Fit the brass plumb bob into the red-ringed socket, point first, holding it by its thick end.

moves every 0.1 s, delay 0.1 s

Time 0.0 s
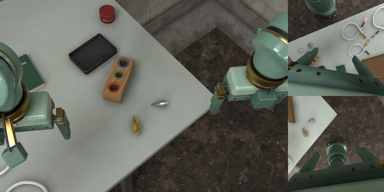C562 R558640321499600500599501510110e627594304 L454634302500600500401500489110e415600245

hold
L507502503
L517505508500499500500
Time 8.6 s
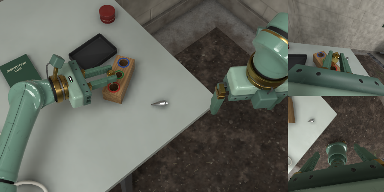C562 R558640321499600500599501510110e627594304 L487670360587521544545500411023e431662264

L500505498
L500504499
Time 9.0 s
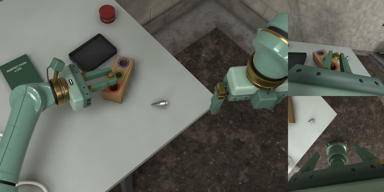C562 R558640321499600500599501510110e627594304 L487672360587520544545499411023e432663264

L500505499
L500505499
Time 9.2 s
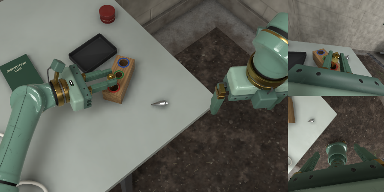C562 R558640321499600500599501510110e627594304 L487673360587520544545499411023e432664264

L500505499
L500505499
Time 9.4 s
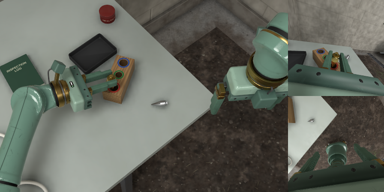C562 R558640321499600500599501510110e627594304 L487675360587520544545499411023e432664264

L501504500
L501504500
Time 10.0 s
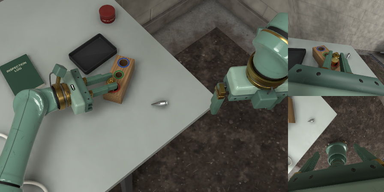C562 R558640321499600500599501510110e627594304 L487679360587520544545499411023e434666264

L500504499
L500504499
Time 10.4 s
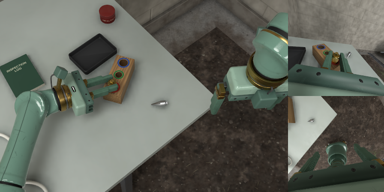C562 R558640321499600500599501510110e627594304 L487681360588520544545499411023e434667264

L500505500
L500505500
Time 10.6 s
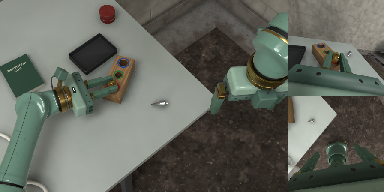C562 R558640321499600500599501510110e628594304 L487682360588520544545499411023e435667264

L500504499
L500499499
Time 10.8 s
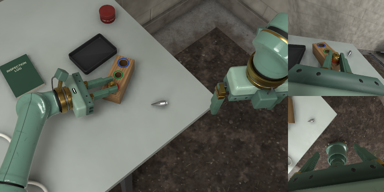C562 R558640321499600500599501510110e627594304 L487683360588520544545499411023e435668264

hold
hold
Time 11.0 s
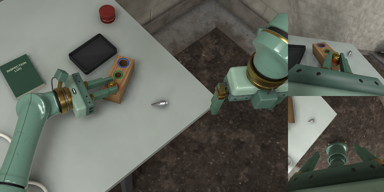C562 R558640321499600500599501510110e628594304 L487683360587520544545499411023e435668264

hold
hold
hold
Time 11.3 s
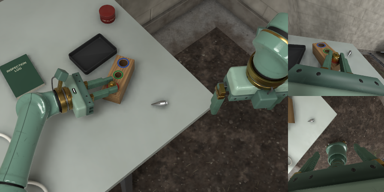C562 R558640321499600500599501510110e628594304 L487683360587520544545499411023e435668264

L500499500500500500523
hold
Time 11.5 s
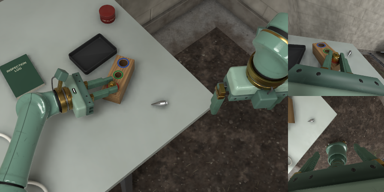C562 R558640321499600500599501510110e628594304 L487683360587520544545499411038e435668264

hold
hold
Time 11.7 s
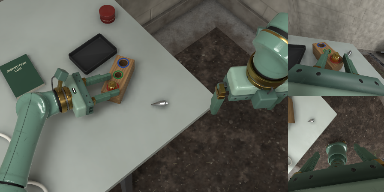C562 R558640321499600500599501510110e627594304 L487683360587520544545499411046e435668264

L500499499500500500509
L499494498
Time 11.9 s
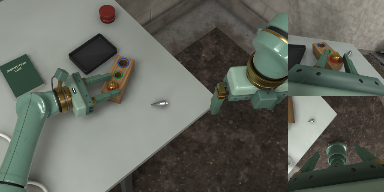C562 R558640321499600500599501510110e627594304 L487683360588520544545499411055e435667264

L496488497
L491478495
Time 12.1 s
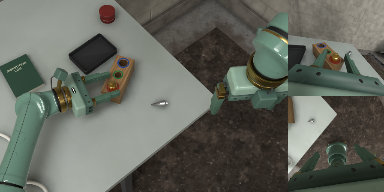C562 R558640321499600500599501510110e628594304 L486680359587520544545499411055e434667263

L485470492
L480463488
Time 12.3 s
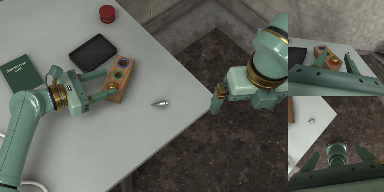C562 R558640321499600500599501510110e628594304 L483674358587520544545499411055e430664261

L476458486e483485488
L478462488e487488491
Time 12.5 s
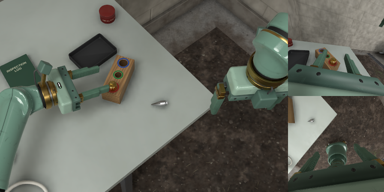C562 R558640321499600500599501510110e628594304 L477665355587520544546499411055e426660259

L484471491e491490494
L492483495e495494497
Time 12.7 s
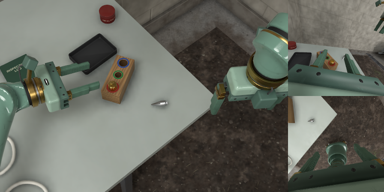C562 R558640321499600500599501510110e628594304 L474659353587521544546499411055e424658257

Le498498499
L500499499
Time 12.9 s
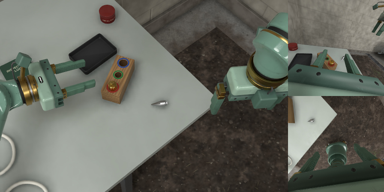C562 R558640321499600500599501510110e628594304 L473657353587521544545499411055e423657257

L500499500501500500500
hold
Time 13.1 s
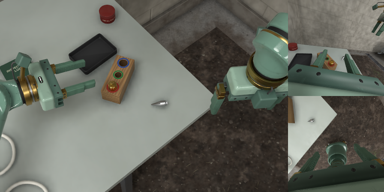C562 R558640321499600500599501510110e628594304 L473657353587520544545500411055e423657257

L500500499
hold
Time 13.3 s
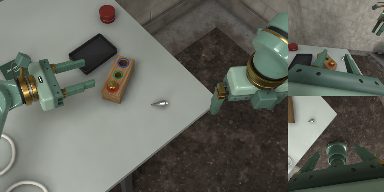C562 R558640321499600500599501510110e627594304 L473657353587520544545500411055e423657257

hold
hold
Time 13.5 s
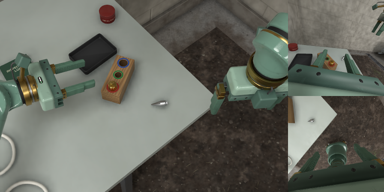C562 R558640321499600500599501510110e627594304 L473657353587520544545500411055e423657257

hold
hold
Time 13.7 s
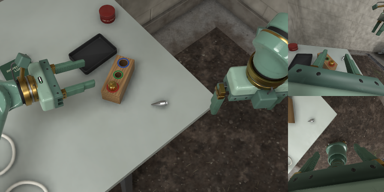C562 R558640321499600500599501510110e627594304 L473657353587520544545500411055e423657257

hold
hold
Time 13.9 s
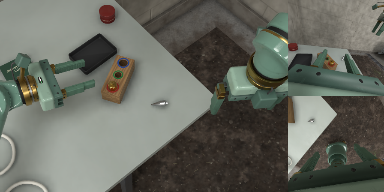C562 R558640321499600500599501510110e627594304 L473657353587520544545500411055e423657257

hold
hold
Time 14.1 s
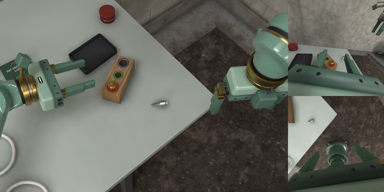C562 R558640321499600500599501510110e627594304 L473657353587520544545500411055e423657257

done
